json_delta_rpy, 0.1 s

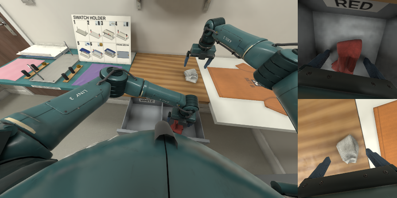R 674 -208 932, 18 -1 -98, -5 -100 0, 110. L 375 -130 745, 9 -2 -100, -14 -99 0, 105. Base. Camera 104 9 1276, 62 8 -78, 12 -99 0

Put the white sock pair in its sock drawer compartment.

{"right": {"position": {"x": 1.1, "y": -0.4, "z": -7.0}}, "left": {"position": {"x": -0.2, "y": -0.1, "z": 7.5}}}
